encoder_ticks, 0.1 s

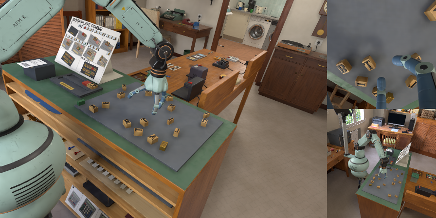R joints 121 44 90 9 51 39, -303 -481 940, 1 0 -100, -97 -25 -1, 101, tips 0 -111 126, 27 16 147, -28 16 146. Torso joints 276. Base. Camera -731 181 1412, 42 -75 -51, -81 -56 14
3421,2544,3078,2152,2624,2489,101,0,-111,126,27,16,147,-28,16,146,276,0,0,2048

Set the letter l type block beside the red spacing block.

3480,2602,2983,2137,2662,2424,101,0,-111,126,27,15,147,-28,16,146,276,0,0,2048
